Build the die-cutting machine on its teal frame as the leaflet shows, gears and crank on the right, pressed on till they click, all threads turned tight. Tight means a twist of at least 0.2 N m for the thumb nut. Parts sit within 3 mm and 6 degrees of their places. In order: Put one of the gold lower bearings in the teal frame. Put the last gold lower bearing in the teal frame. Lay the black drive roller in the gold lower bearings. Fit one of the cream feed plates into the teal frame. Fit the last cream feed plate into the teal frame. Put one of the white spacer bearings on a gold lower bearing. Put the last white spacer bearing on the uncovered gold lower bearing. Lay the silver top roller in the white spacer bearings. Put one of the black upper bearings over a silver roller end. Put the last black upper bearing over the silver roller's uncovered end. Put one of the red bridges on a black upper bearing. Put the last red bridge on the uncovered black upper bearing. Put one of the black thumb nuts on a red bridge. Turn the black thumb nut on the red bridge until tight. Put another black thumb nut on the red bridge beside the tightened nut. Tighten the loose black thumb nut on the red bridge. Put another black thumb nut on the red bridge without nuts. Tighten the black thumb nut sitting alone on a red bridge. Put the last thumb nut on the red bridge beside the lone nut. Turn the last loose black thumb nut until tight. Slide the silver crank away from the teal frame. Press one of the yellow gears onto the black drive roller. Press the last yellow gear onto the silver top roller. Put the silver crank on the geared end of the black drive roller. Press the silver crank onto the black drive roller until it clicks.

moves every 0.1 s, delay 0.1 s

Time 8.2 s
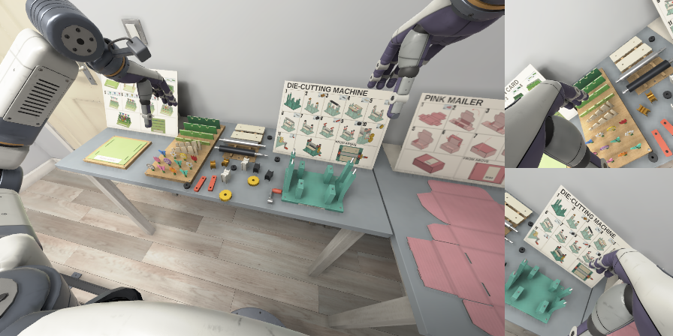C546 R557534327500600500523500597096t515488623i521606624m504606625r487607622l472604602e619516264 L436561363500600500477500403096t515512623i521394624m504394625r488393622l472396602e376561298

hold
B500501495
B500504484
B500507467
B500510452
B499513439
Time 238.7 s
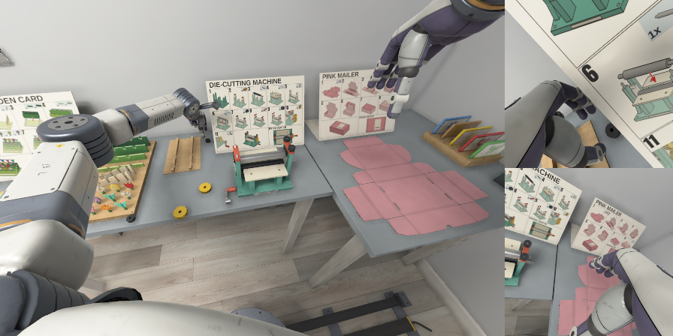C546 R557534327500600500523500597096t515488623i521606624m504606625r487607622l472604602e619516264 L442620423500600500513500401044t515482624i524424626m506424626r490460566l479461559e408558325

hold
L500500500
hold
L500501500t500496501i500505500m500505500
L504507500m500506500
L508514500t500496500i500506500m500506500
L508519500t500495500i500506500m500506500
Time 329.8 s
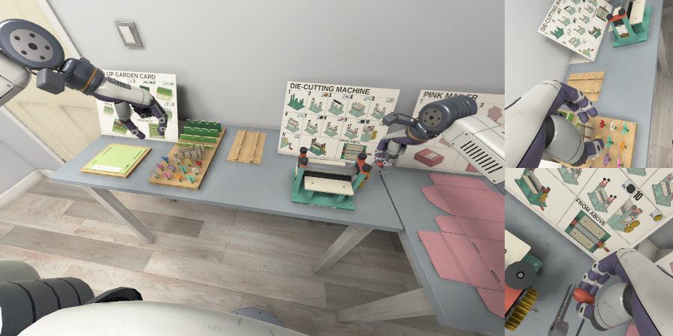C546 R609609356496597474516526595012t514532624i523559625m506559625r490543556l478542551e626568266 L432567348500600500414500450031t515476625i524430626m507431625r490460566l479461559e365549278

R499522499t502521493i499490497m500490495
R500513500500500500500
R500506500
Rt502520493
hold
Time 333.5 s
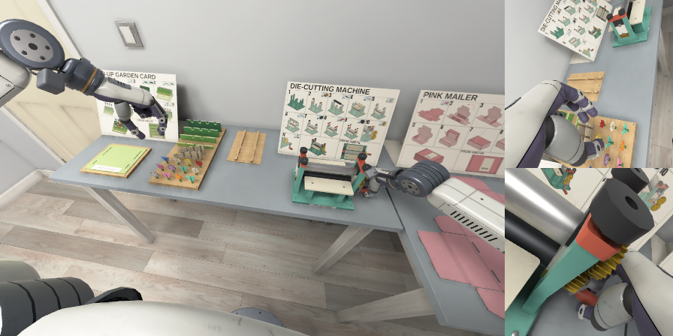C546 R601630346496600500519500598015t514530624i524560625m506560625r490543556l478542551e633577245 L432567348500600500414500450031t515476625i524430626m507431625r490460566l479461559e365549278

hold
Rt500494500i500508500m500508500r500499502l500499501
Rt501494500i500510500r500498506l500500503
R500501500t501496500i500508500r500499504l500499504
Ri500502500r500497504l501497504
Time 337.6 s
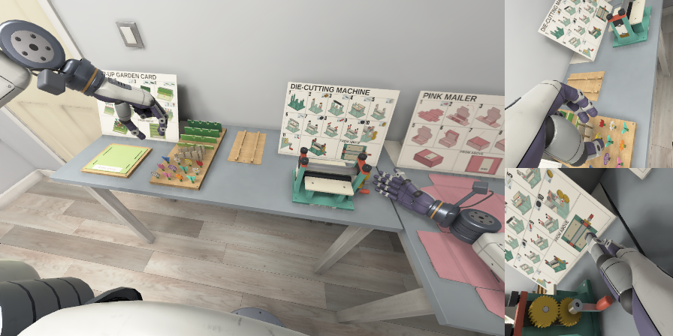C546 R608617344408500538535541584028t560601575i526640601m504649606r483636605l468608598e630592225 L432568348501600500414500450031t515476625i524430626m507431625r490460566l479461559e365550278

Rt476460507i495422514m502407467r507408475l505440492
Rt468457497i499449502m503444450r506432450l508437465
Rt476470493m502484465r503475455l504462459
Rt487486494i500495499m500499489
Rt496497497m500500497r500500494l503500493
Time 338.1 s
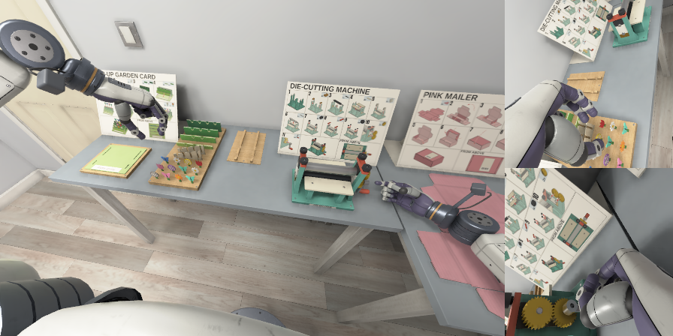C546 R608619343408500538535542584000t527550585i517554626m506544578r490540572l475538570e629593224 L432568348500600500414500450031t515476625i524430626m507431625r490460566l479461559e365549278

R499500500t497497498i500494498l501501496
R493500501t498498499i500496499e497506499
R486499502e495509498
R483499503l500500499
R484499503
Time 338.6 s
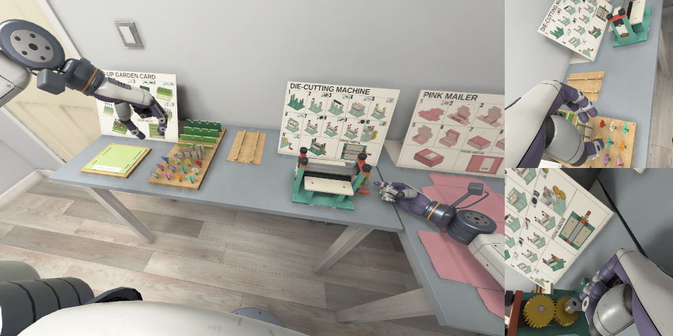C546 R605619344408500538535542584000t521544580i517548625m506544575r490540566l477539560e628595224 L432568348500600500414500450031t515476625i524430626m507431625r490460566l479461559e365549278

R484500503
R483501503
R482500503
R479499503500500500500
R478499502
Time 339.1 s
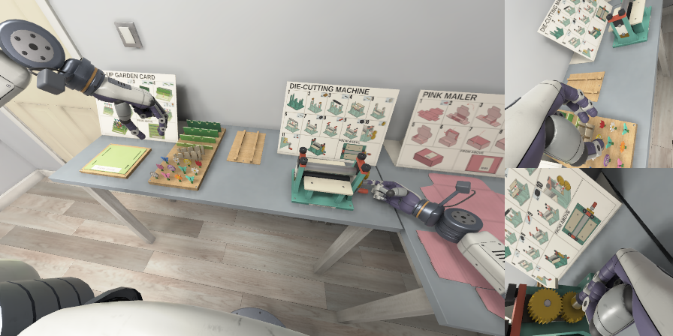C546 R599619345408500540536542583000t521544580i517547624m506544575r490540566l477539560e627596224 L432567348500600500414500450031t515476625i524430626m507431625r490460566l479461559e364549278

R480499501
R487499500
R494499499500497500500i500503501
R501500499
R508500498
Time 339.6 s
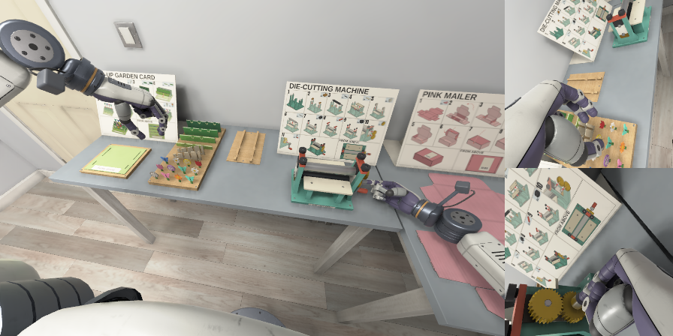C546 R599619345408500540537542583000t521544580i517547624m506544575r490540566l477539560e627596224 L432567348500600500414500450031t515476625i524430626m507431625r490460566l479461559e364549278

R517500497i499502501
R526499496i499501500
R529494495
R526490496i500499500
R517491497i500499500
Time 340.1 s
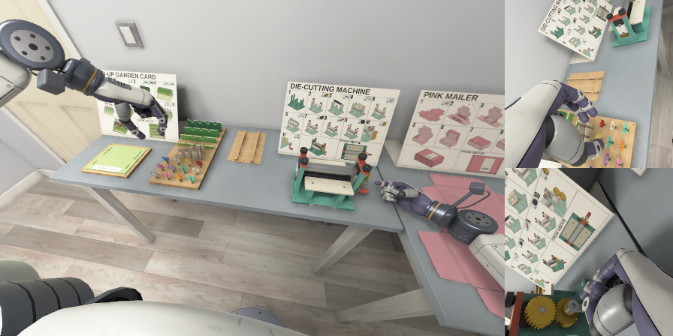C546 R608618343408500539535542583000t521544580i517549625m506544575r490540566l477539560e628595224 L432568348500600500414500450031t515476625i524430626m507431625r490460566l479461559e365549278

hold
hold
hold
R503490494e506490494
R507478487e509482486
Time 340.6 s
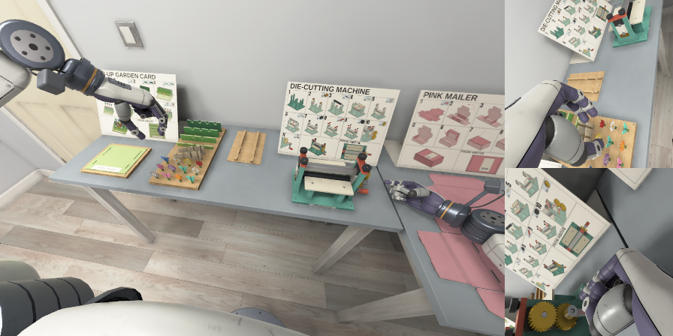C546 R613616342408500539535542583000t521544580i517548625m506544575r490540566l477539560e629594224 L432568348500600500414500450031t515476625i524430626m507431625r490460566l479461559e365549278

R513465479e510478478
R514460475e508479475
R514461477e505484477
R511469482e502491483
R508479487e501494488
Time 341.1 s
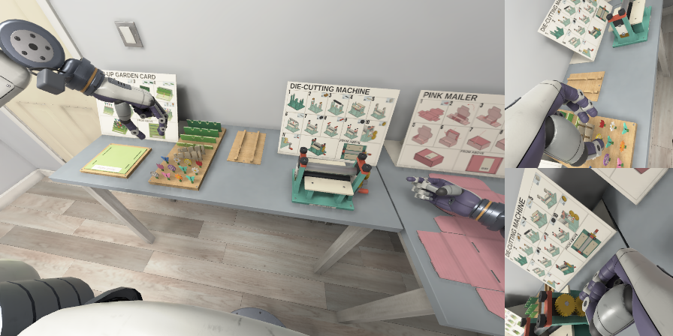C546 R618600333408501539536542583000t521544580i517548625m506544575r490540566l477539560e633584214 L432568348500600500414500450031t515476625i524430626m507431625r490460566l479461559e365549278

R506486491
R503492495
hold
hold
hold
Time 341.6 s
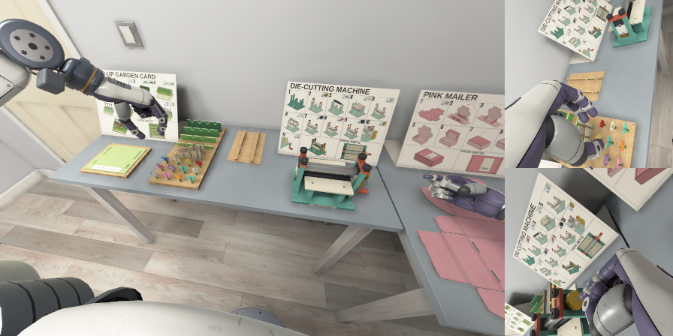C546 R621593329408500539535542583000t521544580i517548625m506544575r490540566l477539560e634581210 L432567348500600500414500450031t515476625i524430626m507431625r490460566l479461559e365549278

hold
Ri500501500
Rt499500508i499509503m500500504r500500501
Rt498492529i498528505m499504522r500498514l501498505
Rt495468542i500545502m498526542r499507538l501501526
Rt495450533i503547498m498552543r497544552l497525546
Rt497455513i503529496m499551525r498561539l492559537
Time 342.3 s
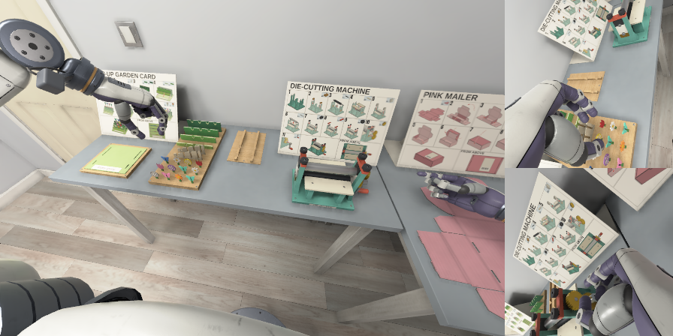C546 R621593329408500539535542583029t518526619i516581629m505558611r489542596l479537579e633581210 L432567348500600500414500450031t515476625i524430626m507431625r490460566l479461559e365549278

Rt498473500i502518496m500536507r499550515l494557516
Rt499489498i503509498m500517500r500526500l498536496
Rm500507499r500512498l501516494
Rl501508496
Ri500501500r500503499
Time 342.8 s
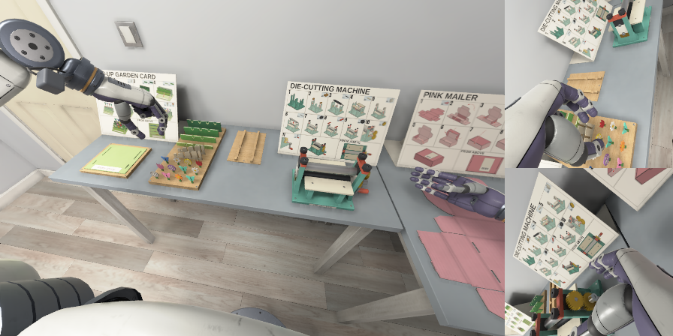C546 R621593329408500539535542584096t515488623i521605624m504606625r488605622l472603603e633581210 L432567348500600500414500450031t515476625i524430626m507431625r490460566l479461559e365549278

hold
hold
hold
hold
hold
